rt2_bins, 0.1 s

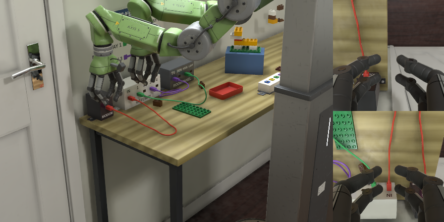R 423 160 136, -1 0 -100, -2 100 0, 20, tips 18 -18 147, 18 18 146, -18 18 147, -18 -18 147. L 429 331 120, 0 0 -100, 3 100 0, 25, tips 18 20 146, 18 -20 146, -18 -20 146, -18 20 147. Base. Camera -727 1307 756, 62 -67 -42, -74 -67 -2

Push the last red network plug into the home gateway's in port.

1 128 128 128 128 128 128 215 128 128 128 128 128 128 128 128 128 128 128 128 128 128 128 128 128 128 206 128 128 128 128 128 128 128 128 128 128 128 128 128 128 128
